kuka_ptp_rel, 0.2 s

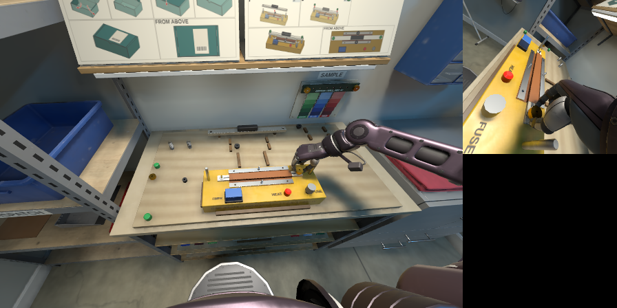R joints 102 77 -114 107 119 -52 -55, 422 -264 107, 0 0 -100, 33 94 0, 10, tips 11 23 105, 15 55 106, 6 38 58, -9 35 52, -18 34 47. Torso joints 684. Base. Camera 129 -9 542, 66 -4 -75, -7 -100 0

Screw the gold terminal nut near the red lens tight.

PTP_REL {A1 -0.02, A2 0.02, A3 -0.02, A4 0.06, A5 -0.05, A6 0.05, A7 0.03}
GRIP(0.0)
SET_thumb({thumb_x -0.3, thumb_y -6.8, thumb_z 1.3})
SET_index({index_x -1.9, index_y 6.8, index_z 1.7})
